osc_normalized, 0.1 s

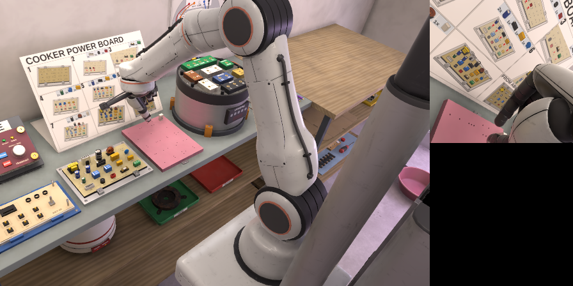R 678 -86 72, -5 -38 -92, 96 -27 6, 4, tips 21 48 177, 22 85 178, 9 62 105, -14 57 94, -31 56 84. Base. Camera -111 488 780, 49 -60 -64, -69 -71 15

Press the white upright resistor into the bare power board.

[0.026, -0.127, -0.009, 0.003, -0.001, 0.085, 0.94, 0.000, 0.000, 0.000, 0.000, 0.000, 0.000, 0.000, 0.000, 0.000, 0.000, 0.000, 0.000, 0.000, 0.000, 0.000, 0.000, 0.000, 0.000]
